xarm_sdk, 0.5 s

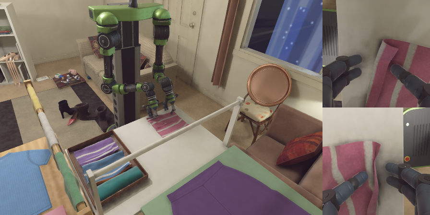R 403 -43 22, -2 0 -100, -100 4 2, 27, tips 0 -22 145, 12 22 146, -12 23 146. L 420 105 23, -1 1 -100, 100 1 -1, 45, tips 0 32 145, 12 -30 147, -12 -30 146. Base. Camera 1385 -756 1004, -63 51 -59, 60 80 5
right.set_servo_cartesian([402.7, -43.2, 21.9, 178.9, 0.1, -92.3])
right.set_gripper_position(181)
right.move_thumb(0.0, -21.5, 144.9)
right.move_index(11.5, 22.3, 146.2)
right.move_middle(-11.5, 22.7, 146.0)
left.set_servo_cartesian([420.0, 105.2, 22.6, -179.5, -0.4, 90.5])
left.set_gripper_position(302)
left.move_thumb(0.0, 31.7, 145.2)
left.move_index(11.5, -30.2, 146.5)
left.move_middle(-11.5, -30.4, 146.4)
base.move(0.0, 0.0, 0.0)

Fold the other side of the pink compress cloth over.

right.set_servo_cartesian([402.3, -43.6, 19.2, 178.9, 0.1, -92.3])
right.set_gripper_position(147)
right.move_thumb(0.0, -18.2, 145.7)
right.move_index(11.5, 17.3, 147.1)
right.move_middle(-11.5, 17.7, 146.7)
left.set_servo_cartesian([420.0, 105.4, 19.7, -179.5, -0.4, 90.6])
left.set_gripper_position(266)
left.move_thumb(0.0, 27.7, 145.2)
left.move_index(11.5, -26.2, 146.5)
left.move_middle(-11.5, -26.4, 146.4)
base.move(0.0, -0.1, 0.0)
